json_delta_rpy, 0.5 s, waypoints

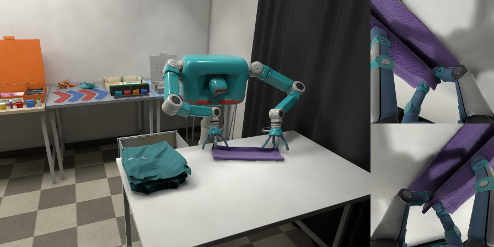R 319 -37 832, 40 2 -92, 91 -13 39, 0, tips 0 -7 120, 75 0 122, 0 5 119, -75 0 122. L 372 336 833, 38 -6 -92, -91 13 -39, 0, tips 0 8 120, 83 0 119, 0 -2 118, -75 0 122. Base. Camera 1773 -472 1615, -91 15 -39, 15 99 3

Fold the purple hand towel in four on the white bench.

{"right": {"position": {"x": -3.8, "y": 1.0, "z": -4.2}, "rotation": {"roll": 0.0, "pitch": 0.1, "yaw": 0.1}, "thumb": {"thumb_x": 0.0, "thumb_y": 6.5, "thumb_z": -4.5}, "index": {"index_x": 8.5, "index_y": 0.0, "index_z": -4.5}, "middle": {"middle_x": 0.0, "middle_y": -10.5, "middle_z": -8.0}, "ring": {"ring_x": -8.0, "ring_y": 0.0, "ring_z": -4.0}}, "left": {"position": {"x": -2.9, "y": 1.2, "z": -4.3}, "rotation": {"roll": -0.2, "pitch": -0.3, "yaw": 0.0}, "thumb": {"thumb_x": 0.0, "thumb_y": -8.5, "thumb_z": -5.5}, "index": {"index_x": 5.5, "index_y": 0.0, "index_z": -4.0}, "middle": {"middle_x": 0.0, "middle_y": 8.5, "middle_z": -7.0}, "ring": {"ring_x": -7.5, "ring_y": 0.0, "ring_z": -4.0}}, "base": {"forward": -0.9, "left": 0.0, "turn_left": 0.0}}
